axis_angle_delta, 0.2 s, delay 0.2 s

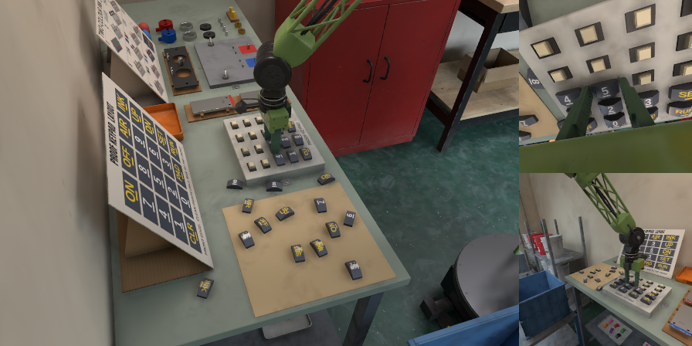R 932 -158 887, 0 0 -100, 20 -98 0, 46. Base. Camera 1039 676 1613, -6 -71 -70, -100 9 0

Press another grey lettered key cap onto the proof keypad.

position: -0.4 0.7 2.8; rotation: 0.02 -0.08 -1.00 0.8
base: 0.0 0.0 0.0
